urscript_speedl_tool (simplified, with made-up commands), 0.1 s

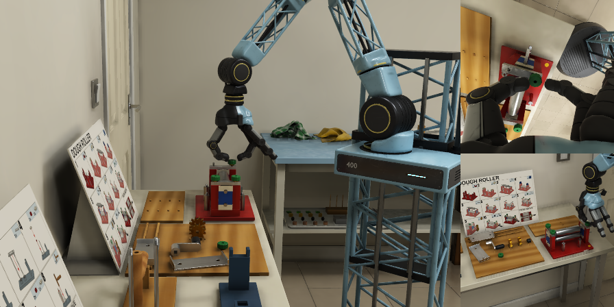R 16 410 1796, 0 100 0, 95 0 31, 26, tips 0 -26 158, 30 125 157, 0 24 160, -30 125 157. Base. Camera 1404, 0 21 98, 100 -2 0

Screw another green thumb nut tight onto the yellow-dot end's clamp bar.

speedl(in_tool([-0.008, 0.002, 0.001, 0.00, 0.00, -0.26]), a=5)
rq_move(221)
set_thumb([0.000, 0.050, -0.007])
set_index([0.000, 0.000, 0.000])
set_middle([0.000, -0.043, -0.001])
set_ring([0.000, 0.000, 0.000])
set_base([0.000, 0.000, 0.00])
